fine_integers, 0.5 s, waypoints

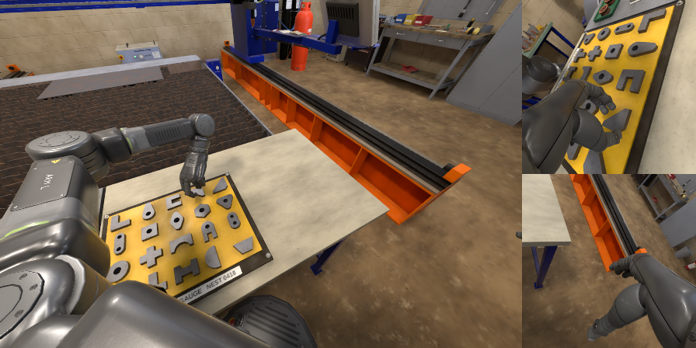R 332 -400 1062, 0 0 -100, 100 0 0, 96, tips 15 -12 123, 21 106 124, 4 106 125, -13 107 122, -28 104 102. L 372 387 902, -1 0 -100, 100 6 0, 34, tips 15 -23 124, 24 -71 126, 7 -72 125, -10 -43 56, -22 -42 51. Base. Head 20 45. Camera 84 28 1390, 64 24 -73, 34 -94 -1
33230,-39993,106209,-22191,-22187,8,9600,1496,-1205,12306,2110,10565,12424,396,10633,12532,-1254,10669,12162,-2815,10436,10223,37240,38662,90222,-21440,-22878,15,3365,1476,-2291,12445,2386,-7126,12557,652,-7187,12518,-1005,-4318,5564,-2178,-4173,5085,0,0,0,3502,7844

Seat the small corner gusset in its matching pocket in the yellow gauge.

33205,-39984,106220,-22194,-22191,31,9600,1492,-1200,12307,2112,10562,12425,393,10631,12533,-1256,10666,12164,-2816,10434,10224,36736,38868,96609,-18130,-25658,14,6726,1474,-559,12448,2386,-8759,12560,653,-8820,12520,-993,-4094,6415,-2082,-3948,5737,-3,-8,-1,3497,7843
